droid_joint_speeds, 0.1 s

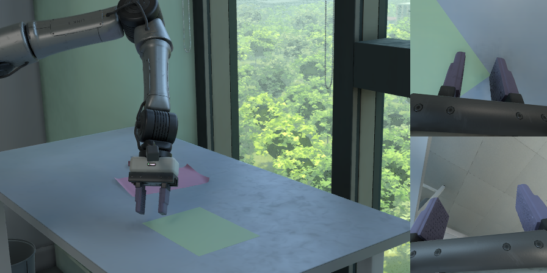R joints 91 18 -72 90 91 -99 -145, 535 -8 275, 5 16 -99, 62 -78 -10, 94. L joints -63 124 27 101 -62 20 -28, 534 371 40, 35 -35 -87, -71 -71 0, 36. Torso joints 220. Base. Camera 1687 -301 546, -79 56 -26, 58 81 -3

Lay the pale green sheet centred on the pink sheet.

[0.01, 0.00, 0.00, -0.01, 0.00, 0.00, -0.01, 0.00, 0.02, 0.07, -0.06, -0.02, 0.15, -0.05, -0.10, 0.62, -0.002, 0.000, 0.000, 0.00]
